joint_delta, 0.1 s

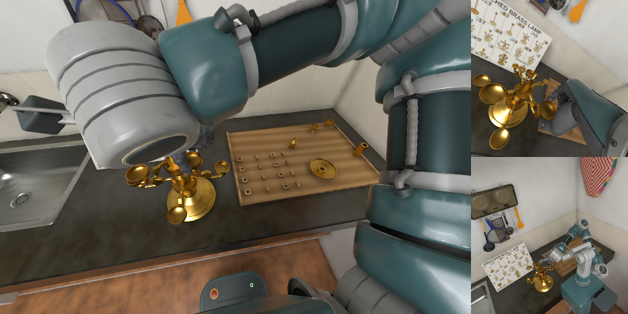R joints 126 21 -86 131 92 -98 119, 352 41 289, 3 3 -100, 99 -17 3, 25, tips 15 19 124, 15 72 126, 6 45 63, -10 43 56, -22 41 51. Torso joints 722. Base. Head -10 50. Camera 129 -16 543, 63 -11 -77, -18 -98 0

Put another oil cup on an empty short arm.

R498500498501497501501485t501517496i502483496m500500500r500499500l500500500 B500500500
